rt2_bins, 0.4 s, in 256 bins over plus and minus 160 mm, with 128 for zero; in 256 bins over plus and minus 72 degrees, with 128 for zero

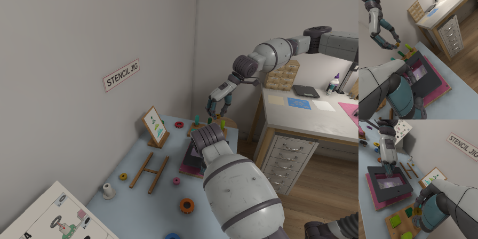R 621 -368 139, -1 0 -100, 90 43 -1, 18, tips 21 37 152, 33 77 154, 8 74 153. L 665 -106 55, 14 2 -99, 16 99 4, 25, tips 24 -27 134, 25 -89 135, 9 -56 78. Base. Camera 694 402 625, 13 -81 -57, -99 -16 1

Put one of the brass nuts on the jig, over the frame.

0 128 128 128 128 128 128 248 128 128 128 128 128 128 128 128 128 129 126 125 128 128 128 234 128 128 128 128 128 128 128 128 128 128 128 128
